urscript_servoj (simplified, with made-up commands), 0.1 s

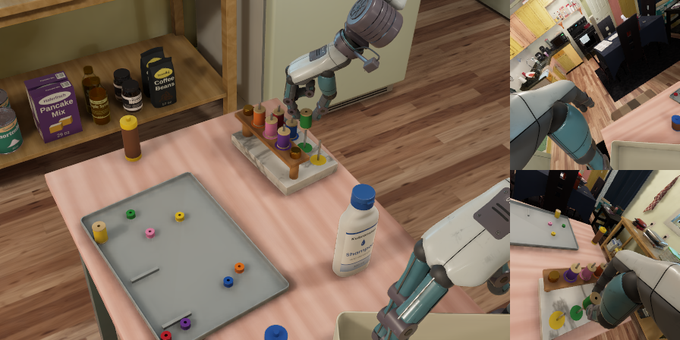R joints 53 108 -66 139 37 -58 94, 411 -526 1010, -1 0 -100, 82 -58 0, 10, tips 22 37 153, 23 79 155, 9 56 79. L joints 105 46 -63 112 66 -98 58, 687 157 1330, 0 0 -100, -100 0 0, 119, tips 22 14 152, 30 -130 154, 6 -130 154. Torso joints 532. Base. Camera 1052 411 1886, -35 -64 -68, -88 47 2
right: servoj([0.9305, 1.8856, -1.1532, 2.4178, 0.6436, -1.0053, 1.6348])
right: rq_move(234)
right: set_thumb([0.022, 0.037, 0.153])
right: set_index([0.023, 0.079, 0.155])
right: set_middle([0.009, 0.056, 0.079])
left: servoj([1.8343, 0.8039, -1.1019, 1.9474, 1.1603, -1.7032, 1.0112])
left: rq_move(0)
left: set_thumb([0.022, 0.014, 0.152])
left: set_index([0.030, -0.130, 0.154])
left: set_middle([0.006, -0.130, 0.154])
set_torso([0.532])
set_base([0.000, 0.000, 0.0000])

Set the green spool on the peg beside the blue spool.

right: servoj([0.9265, 1.8786, -1.1684, 2.4175, 0.6107, -1.0039, 1.6558])
right: rq_move(255)
right: set_thumb([0.022, 0.046, 0.150])
right: set_index([0.024, 0.069, 0.152])
right: set_middle([0.009, 0.056, 0.078])
set_base([0.000, 0.000, 0.0003])
